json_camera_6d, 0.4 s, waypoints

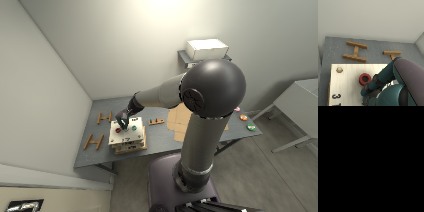R -203 123 623, -5 83 55, -94 -23 26, 0, tips 15 40 124, 24 51 126, 6 54 125, -10 42 56, -22 41 51. Base. Camera 787, 0 -63 -78
{"arm": {"position": [-0.203, 0.123, 0.623], "rotation": [-0.342, 0.502, -0.794, -0.938, -0.229, 0.260], "gripper": 0.000, "thumb": [0.015, 0.040, 0.124], "index": [0.024, 0.051, 0.126], "middle": [0.006, 0.054, 0.125], "ring": [-0.010, 0.042, 0.056], "little": [-0.022, 0.041, 0.051]}, "base": [0.000, 0.000, 0.000]}

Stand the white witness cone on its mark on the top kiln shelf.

{"arm": {"position": [-0.204, 0.121, 0.632], "rotation": [-0.396, 0.498, -0.772, -0.918, -0.235, 0.320], "gripper": 0.000, "thumb": [0.016, 0.052, 0.120], "index": [0.022, 0.045, 0.124], "middle": [0.006, 0.049, 0.122], "ring": [-0.011, 0.042, 0.057], "little": [-0.021, 0.041, 0.052]}, "base": [0.000, 0.000, 0.000]}
